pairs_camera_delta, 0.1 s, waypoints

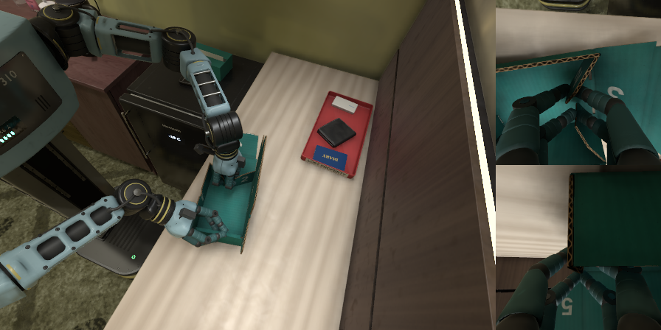R -77 170 606, 76 46 46, 18 -82 54, 8, tips 20 -11 135, 19 13 129, -19 7 133, -19 -3 132. L -57 41 725, -2 56 83, 33 -78 53, 0, tips 19 -2 127, 19 -17 130, -19 -9 127, -19 5 125. Base. Camera 1534, 4 -54 -84

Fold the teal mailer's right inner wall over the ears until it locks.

R: position x=+1 y=+1 z=+3 rotation rx=+0.9 ry=-0.7 rz=+0.5 grip=-8 thumb thumb_x=-2 thumb_y=-8 thumb_z=-3 index index_x=+0 index_y=-8 index_z=-2 middle middle_x=+0 middle_y=-3 middle_z=-1 ring ring_x=+0 ring_y=+0 ring_z=+0 | L: position x=+1 y=+2 z=+6 rotation rx=+0.0 ry=-0.4 rz=-0.2 thumb thumb_x=+2 thumb_y=-15 thumb_z=-10 index index_x=+0 index_y=+20 index_z=-8 middle middle_x=+0 middle_y=+15 middle_z=-7 ring ring_x=+0 ring_y=-10 ring_z=-5 | base forward=+0 left=+0 turn_left=+0.0
